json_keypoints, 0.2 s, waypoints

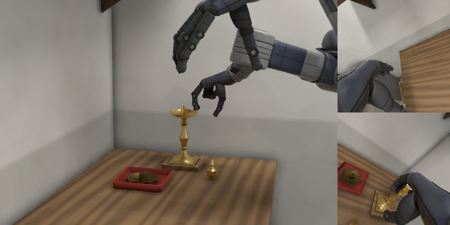R 401 -442 218, 19 -11 -98, 84 -50 22, 50, tips 15 14 124, 23 79 125, 7 80 125, -10 41 65, -22 39 59. L 501 330 445, 0 0 -100, -100 0 0, 96, tips 15 12 123, 21 -106 124, 4 -106 125, -13 -107 122, -28 -104 102. Base. Camera 637 1105 528, -7 -98 -20, -100 7 1
{"right": {"points": [378.4, -428.0, 335.3, 371.8, -424.1, 210.5, 430.3, -459.4, 226.0], "thumb": [15.3, 14.2, 124.1], "index": [23.4, 78.9, 125.1], "middle": [6.7, 79.6, 125.4], "ring": [-9.9, 40.8, 64.9], "little": [-21.7, 39.1, 59.0]}, "left": {"points": [501.0, 330.7, 564.7, 442.6, 330.5, 444.8, 558.6, 330.5, 444.5], "thumb": [15.0, 12.0, 123.1], "index": [21.1, -105.6, 124.2], "middle": [4.0, -106.2, 125.3], "ring": [-12.6, -106.9, 121.5], "little": [-28.1, -104.4, 102.2]}, "base": [0.0, 0.0, 0.000]}

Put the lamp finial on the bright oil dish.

{"right": {"points": [363.9, -408.4, 289.4, 357.8, -404.1, 164.6, 416.3, -438.6, 180.0], "thumb": [15.4, 14.3, 124.1], "index": [23.4, 79.0, 125.0], "middle": [6.7, 79.6, 125.3], "ring": [-9.9, 39.8, 65.9], "little": [-21.4, 39.1, 59.3]}, "left": {"points": [501.2, 329.2, 564.9, 443.0, 329.1, 445.0, 559.0, 329.1, 444.8]}, "base": [-0.2, -0.1, 0.000]}
